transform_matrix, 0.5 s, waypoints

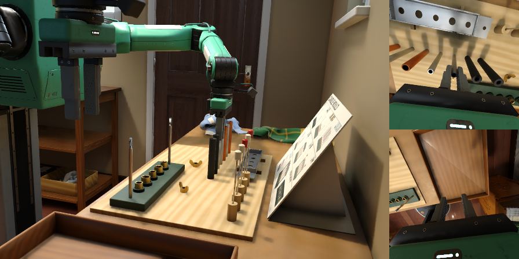R 485 -476 294, 0 0 -100, -6 -100 0, 34. L 563 148 121, 0 0 -100, 1 -100 0, 12. Base. Camera 778 -922 387, -26 94 -22, 96 28 4
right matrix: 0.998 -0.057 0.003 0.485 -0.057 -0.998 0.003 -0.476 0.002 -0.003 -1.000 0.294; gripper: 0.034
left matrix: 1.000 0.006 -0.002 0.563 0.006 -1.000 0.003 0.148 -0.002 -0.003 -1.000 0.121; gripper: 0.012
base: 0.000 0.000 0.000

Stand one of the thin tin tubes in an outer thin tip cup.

left matrix: 1.000 0.007 0.000 0.556 0.007 -1.000 0.001 0.141 0.000 -0.001 -1.000 0.178; gripper: 0.000
